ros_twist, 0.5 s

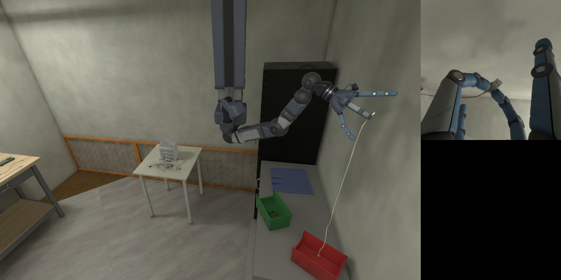R 376 533 1789, 54 75 -39, 83 -40 38, 9, tips 0 -13 132, 101 0 140, 0 12 132, -89 0 145. Base. Camera 1157 101 2142, -85 -17 -50, -16 98 -6

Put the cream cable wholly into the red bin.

twist: {linear: {x: 0.000, y: 0.000, z: -0.094}, angular: {x: 0.00, y: 0.00, z: 0.00}}
gripper: {position: 0.000}
thumb: {thumb_x: 0.000, thumb_y: 0.000, thumb_z: 0.000}
index: {index_x: 0.000, index_y: 0.000, index_z: 0.000}
middle: {middle_x: 0.000, middle_y: 0.000, middle_z: 0.000}
ring: {ring_x: 0.000, ring_y: 0.000, ring_z: 0.000}
cmd_vel: {linear: {x: 0.000, y: 0.000}, angular: {z: 0.000}}
